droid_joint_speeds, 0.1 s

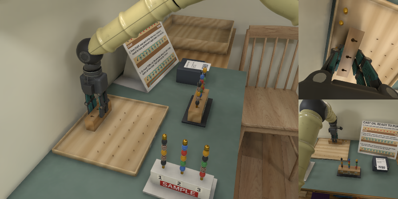R joints 115 -2 10 62 -10 -54 -84, 960 -122 857, 0 0 -100, -100 -9 0, 35. Torso joints 602. Base. Camera 454 513 1443, 35 -75 -57, -91 -42 0

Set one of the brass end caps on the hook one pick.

[0.05, 0.00, 0.00, 0.12, 0.00, 0.07, 0.02, 0.77, 0.000, 0.000, 0.000, 0.00]
